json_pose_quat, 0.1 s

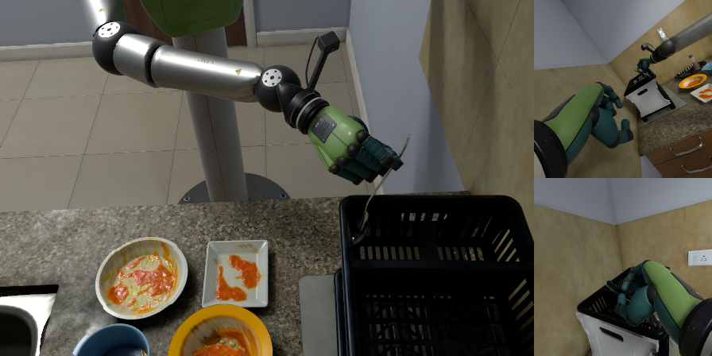R 832 130 1216, 53 69 -49, 82 -29 49, 0, tips 18 34 107, 19 55 107, 6 44 69, -10 41 61, -21 40 55. L 431 326 1218, 59 -22 -78, -74 23 -63, 13, tips 18 -27 107, 17 -67 108, 6 -43 74, -10 -40 66, -21 -39 60. Camera 1221 -175 1753, -62 17 -76, 33 94 -6
{"right": {"position": [0.832, 0.130, 1.216], "rotation": [0.082, -0.629, -0.591, -0.499], "gripper": 0.000, "thumb": [0.018, 0.034, 0.107], "index": [0.019, 0.055, 0.107], "middle": [0.006, 0.044, 0.069], "ring": [-0.010, 0.041, 0.061], "little": [-0.021, 0.040, 0.055]}, "left": {"position": [0.431, 0.326, 1.218], "rotation": [0.182, -0.555, 0.762, -0.280], "gripper": 0.013, "thumb": [0.018, -0.027, 0.107], "index": [0.017, -0.067, 0.108], "middle": [0.006, -0.043, 0.074], "ring": [-0.010, -0.040, 0.066], "little": [-0.021, -0.039, 0.060]}}

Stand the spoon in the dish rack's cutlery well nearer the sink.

{"right": {"position": [0.824, 0.115, 1.213], "rotation": [0.057, -0.643, -0.593, -0.482], "thumb": [0.018, 0.036, 0.105], "index": [0.020, 0.052, 0.106], "little": [-0.021, 0.040, 0.056]}, "left": {"position": [0.431, 0.325, 1.218], "index": [0.018, -0.067, 0.108], "middle": [0.006, -0.044, 0.073]}}
